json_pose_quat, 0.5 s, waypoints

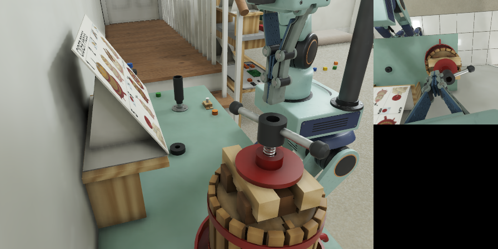R 335 408 1138, 1 0 -100, -20 98 0, 0. Base. Camera 555 767 1317, -19 -85 -50, -97 25 -5
{"arm": {"position": [0.335, 0.408, 1.138], "rotation": [0.007, -0.102, 0.995, 0.000], "gripper": 0.000}, "base": [0.000, 0.000, 0.000]}

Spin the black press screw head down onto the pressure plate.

{"arm": {"position": [0.321, 0.472, 1.107], "rotation": [0.006, -0.426, 0.905, 0.000]}}
